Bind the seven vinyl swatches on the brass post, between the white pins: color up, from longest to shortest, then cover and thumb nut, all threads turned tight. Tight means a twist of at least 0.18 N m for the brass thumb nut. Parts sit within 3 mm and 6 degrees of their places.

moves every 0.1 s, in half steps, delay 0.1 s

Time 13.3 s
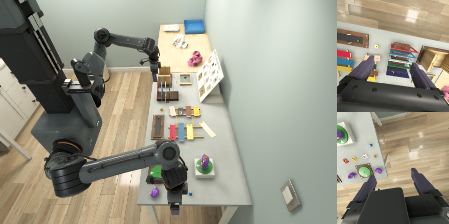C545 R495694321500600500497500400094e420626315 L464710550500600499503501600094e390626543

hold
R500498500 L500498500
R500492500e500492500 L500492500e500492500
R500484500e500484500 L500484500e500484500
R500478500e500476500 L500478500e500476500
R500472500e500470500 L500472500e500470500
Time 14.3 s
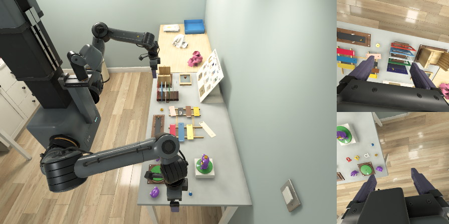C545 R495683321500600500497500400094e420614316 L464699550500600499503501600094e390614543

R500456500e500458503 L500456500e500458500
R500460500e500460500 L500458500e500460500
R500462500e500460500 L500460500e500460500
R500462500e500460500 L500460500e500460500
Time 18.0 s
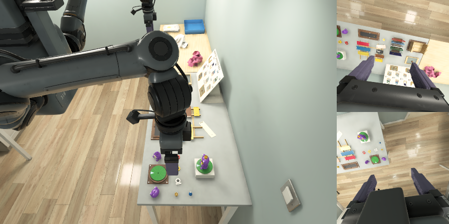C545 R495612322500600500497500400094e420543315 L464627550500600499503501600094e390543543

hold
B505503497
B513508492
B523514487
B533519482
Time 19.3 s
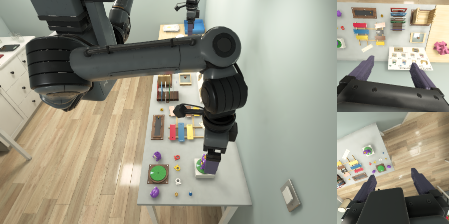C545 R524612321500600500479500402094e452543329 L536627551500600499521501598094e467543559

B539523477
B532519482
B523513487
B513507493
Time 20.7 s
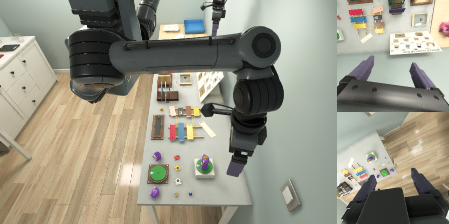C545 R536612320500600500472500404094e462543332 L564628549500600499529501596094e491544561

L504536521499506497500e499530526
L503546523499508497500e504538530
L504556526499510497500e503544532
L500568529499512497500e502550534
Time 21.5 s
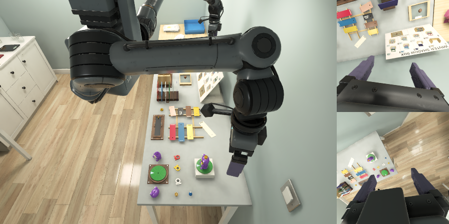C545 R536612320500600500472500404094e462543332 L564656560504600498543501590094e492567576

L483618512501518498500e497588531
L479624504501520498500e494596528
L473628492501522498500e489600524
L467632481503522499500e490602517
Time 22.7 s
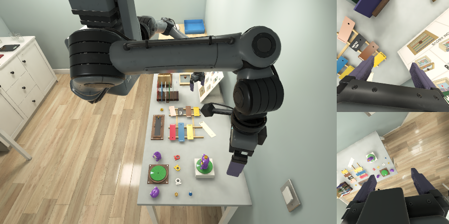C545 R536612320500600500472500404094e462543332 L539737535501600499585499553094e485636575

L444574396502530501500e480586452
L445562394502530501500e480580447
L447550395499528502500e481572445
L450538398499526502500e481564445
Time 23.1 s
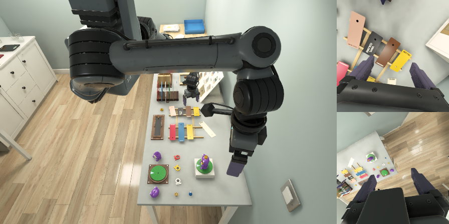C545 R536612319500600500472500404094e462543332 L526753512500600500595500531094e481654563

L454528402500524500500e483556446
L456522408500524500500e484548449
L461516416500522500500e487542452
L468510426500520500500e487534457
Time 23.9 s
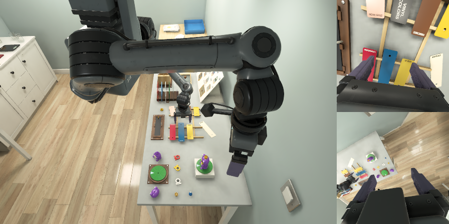C545 R536612320500600500472500404094e462543332 L510760477500600500600500501094e475671544

L493498481e496506489
L498500495500502500500e497502497
hold
hold
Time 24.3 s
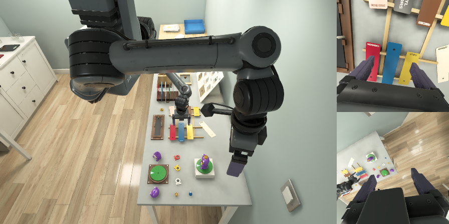C545 R536612320500600500472500404094e462543332 L508760474500600500600500498094e475672542

hold
L498506499500500500460
L498514499499500502460
L498522499497500501460
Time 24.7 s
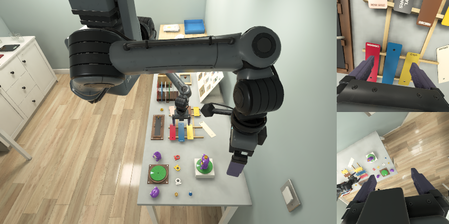C545 R536612320500600500472500404094e462543332 L508761474500600500600500498094e475672542

L499524497
L498522499500500500469
L499518497
L499514497
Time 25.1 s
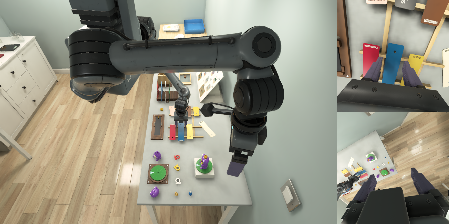C545 R536612320500600500472500404094e462543332 L508767473499600500600501498050e476672541

L498510499
L500508500
L502508501
L500508500
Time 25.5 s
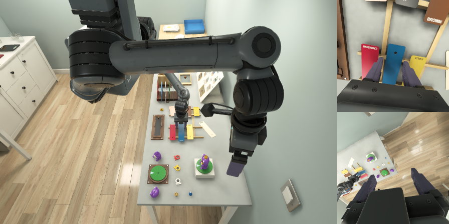C545 R536612320500600500472500404094e462543332 L508769473499600500600500498050e476672541

L498508499
L500506500
hold
hold
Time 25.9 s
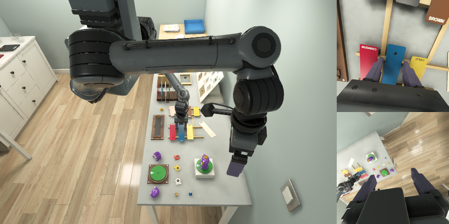C545 R536612320500600500472500404094e462543332 L508770473500600500600500498050e476672541

L500500500500500500488
hold
hold
hold
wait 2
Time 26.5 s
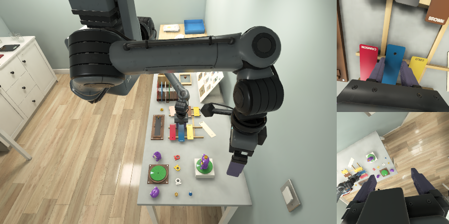C545 R536612320500600500472500404094e462543332 L508770473500600500600500498041e476672541

L500498500
L498484499500500500496
L495470502
L479460508
L457456511
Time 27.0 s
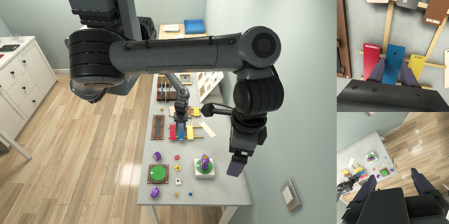C545 R536611319500600500472500404094e462543332 L507765474500600499600500498041e475672542

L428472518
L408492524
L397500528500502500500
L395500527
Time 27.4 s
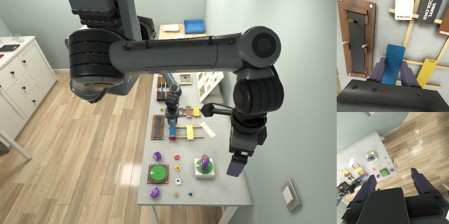C545 R536612320500600500472500404094e462543332 L487760479500600500600500497041e467666553

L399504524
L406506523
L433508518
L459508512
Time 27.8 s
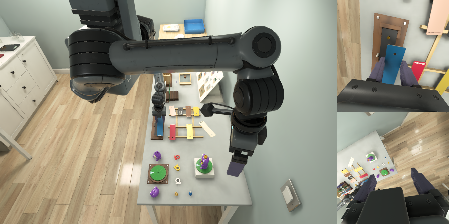C545 R535612320500600500472500404094e462543332 L467762484500600500600500497037e466660561

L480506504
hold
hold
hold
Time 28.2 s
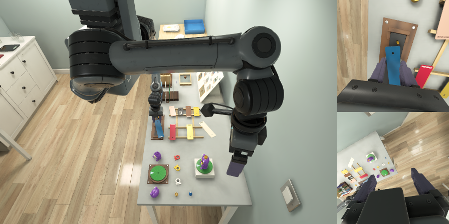C545 R536612320500600500472500404094e462543332 L465762484500600500600500497037e466659561

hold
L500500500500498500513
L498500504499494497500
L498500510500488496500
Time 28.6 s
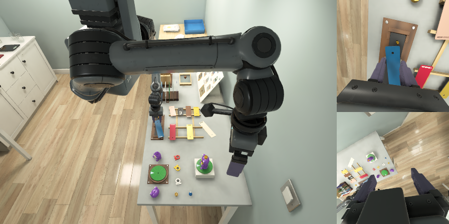C545 R536612320500600500472500404094e462543332 L465762484500600499600500498037e466659561

L497502521500478496500
L496502523498470495500
L495502520498474495500
L496502514498482495500
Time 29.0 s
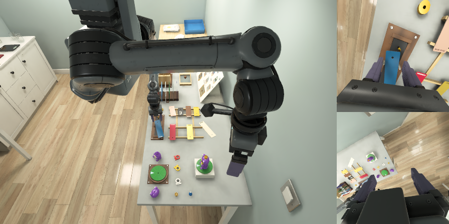C545 R536612320500600500472500404094e462543332 L464763489504600499599496516050e466657564

L499508506
L499512502500498496500
L501516498
L500518500
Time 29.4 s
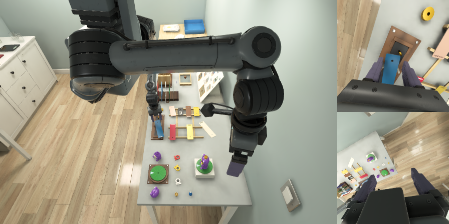C545 R536612320500600500472500404094e462543332 L464765490507600499597493522050e465657564

L500518500
L500516500
L501514498
L500512500
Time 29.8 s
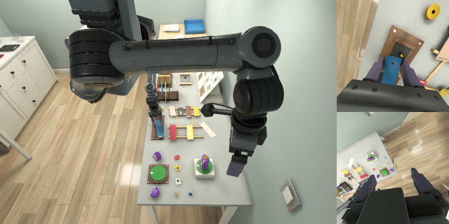C545 R536612320500600500472500404094e462543332 L464769490507600499597493522050e465658563

L500508500
L500506500
L500504500
hold
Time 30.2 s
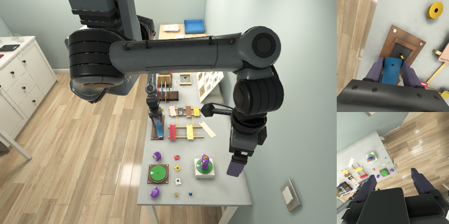C545 R536612320500600500472500404094e462543332 L464770490508600499597493522050e464659562

hold
L500500500500500500488
hold
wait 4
L500498500
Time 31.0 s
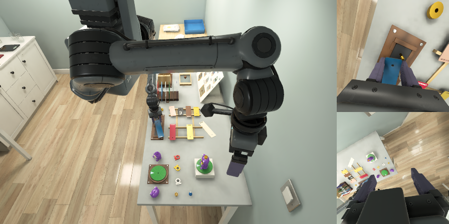C545 R536612320500600500472500404094e462543332 L464770490508600499597493522042e464659562

L500484500
L500468500499500502496
L499456502
L500450504500502504500
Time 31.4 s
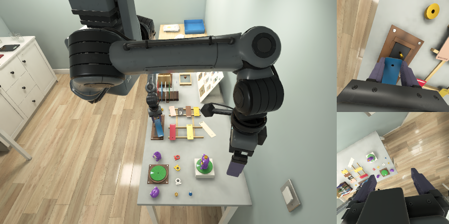C545 R536612320500600500472500404094e462543332 L464766490507600499597494522042e465656564

L503466512501510507500
L505488522501518507500
L505504528502524505500
L507512534502526505500
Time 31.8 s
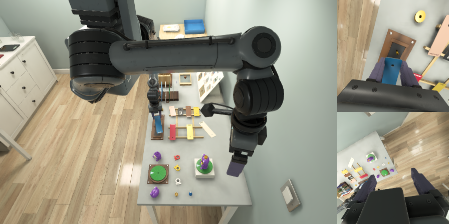C545 R536612320500600500472500404094e462543332 L464760493502600499599498512042e467652568

L505514527502522505500
L503514517501514503500
hold
L501502503
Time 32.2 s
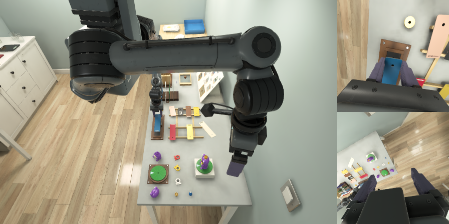C545 R536612320500600500472500404094e462543332 L465762498500600500600500498042e469651569

hold
hold
L500504500500502500500
L500506500
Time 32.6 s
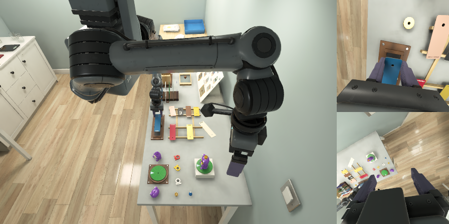C545 R536612320500600500472500404094e462543332 L465763499500600500600500498042e469651569

L501506498
L500508500
L500512500
L500514500
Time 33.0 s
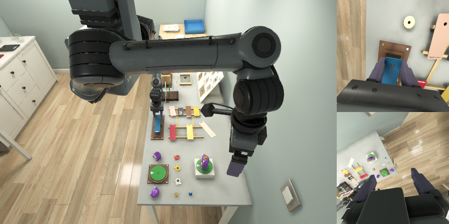C545 R536612320500600500472500404094e462543332 L466765499500600500600500497042e468652568

L498514499
L498516499
L500516500
L500514500
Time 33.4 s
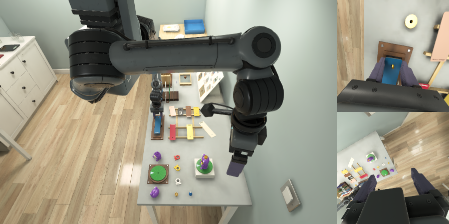C545 R536612320500600500472500404094e462543332 L465769498500600500600500497042e468654567

L499512502
L500508500
hold
hold
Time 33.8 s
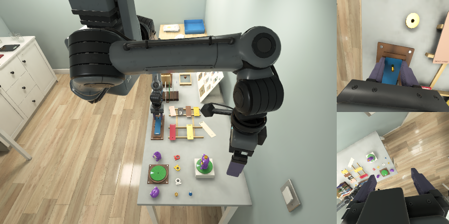C545 R536612320500600500472500404094e462543332 L466770498500600500600500497042e468655566

hold
L500500500501500498510
L500500500501500498508
hold
hold
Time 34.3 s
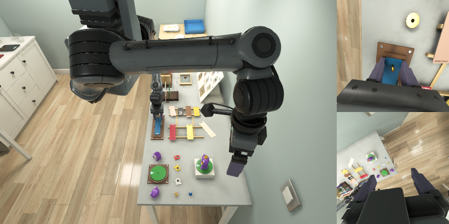C545 R536612320500600500472500404094e462543332 L465770498500600500600500497042e468655566

hold
hold
L500492500
L500478500
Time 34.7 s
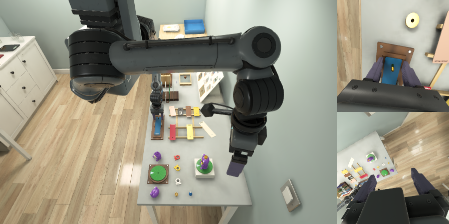C545 R536612320500600500472500404094e462543332 L466770498501600500600499497050e468655566

L503464499500504500500
L508454497500508500500
L531462490500524500500
L563482478500548500500
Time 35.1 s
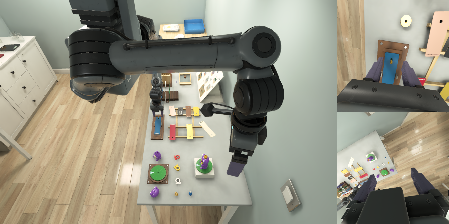C545 R535612320500600500472500404094e462543332 L468761497501600500599499488050e470651569

L593496465500570500500
L609500459501586503500
L618500457502594501500e577526447
L621498456500596500500
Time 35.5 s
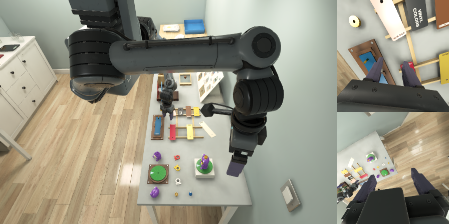C545 R536612320500600500472500404094e462543332 L488761490500600500579500439050e479655563

L619498455502594501500
L616500456502594501500
L619500455499596502500
L620500458500594500500
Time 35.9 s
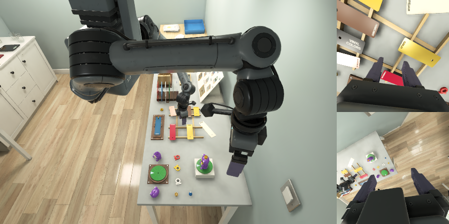C545 R536612320500600500472500404094e462542332 L518760479500600500508500400050e501658546

L619500455500594500500
L617500454502596501500
L616506456500594500500
L611518458500590500500
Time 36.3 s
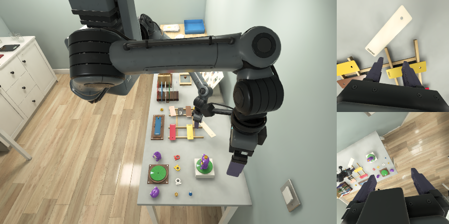C545 R536611320500600500472500404094e462542332 L544761469500600500439500421050e517654528

L593522465500574500500
L566520475501550498500
L535516490501530498500
L512508497
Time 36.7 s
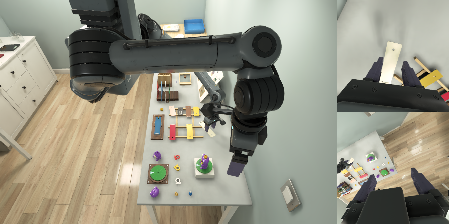C545 R536611319500600500472500404094e462542332 L559765463500600500413500451050e524652514

hold
hold
L499500502
hold
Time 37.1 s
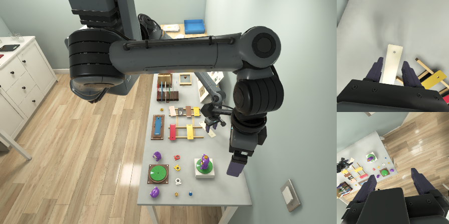C545 R536612320500600500472500404094e462543332 L560766463500600500412500453050e524652512

L500502500
L500514500
L498526499
L498530499
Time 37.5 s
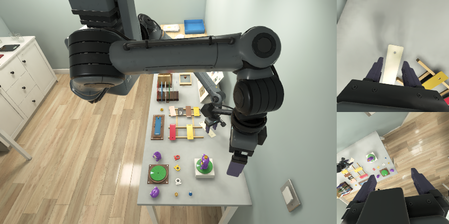C545 R536612320500600500472500404094e462543332 L560769463500600500412500453050e523653509

L498528499
L502520501
L500512500500500500489
hold
